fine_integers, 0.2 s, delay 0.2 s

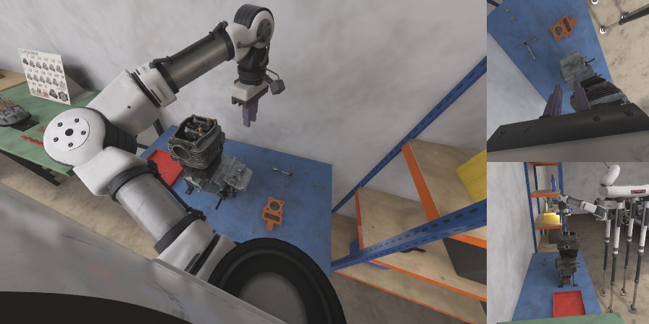R 642 163 494, 1 1 -100, -97 24 -1, 22. Base. Head 21 50. Camera 242 28 794, 60 23 -77, 36 -93 0
64241,16271,49448,-19298,24667,-5,2201,0,0,0,3713,8717

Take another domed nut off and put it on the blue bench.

60793,27213,49358,-17270,26182,108,2201,-6,7,0,3731,8710
